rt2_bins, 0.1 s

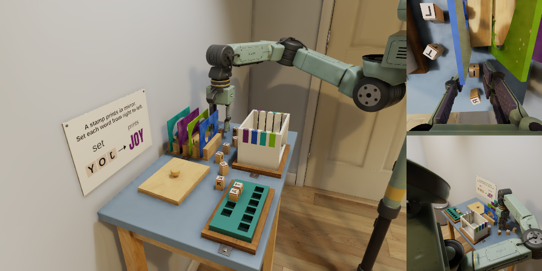R 638 283 45, 0 0 -100, 97 23 0, 33. Base. Camera 118 951 420, 60 -67 -44, -75 -66 -3

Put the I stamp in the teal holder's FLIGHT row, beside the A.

0 128 128 126 128 128 128 184 128 128 128
